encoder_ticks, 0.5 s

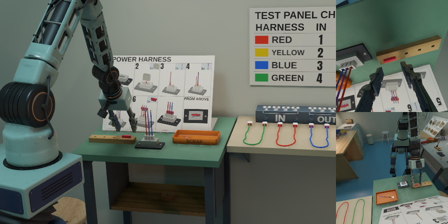R joints 1 38 12 114 27 -5 -36, 618 101 62, 53 14 -83, -24 97 1, 48. Torso joints 345. Base. Camera -972 -956 699, 84 46 -30, 47 -88 -5
2064,2477,2179,3346,2357,1990,1641,48,345,0,0,2048

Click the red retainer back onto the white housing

2084,2508,2202,3345,2341,1963,1640,44,345,0,0,2048
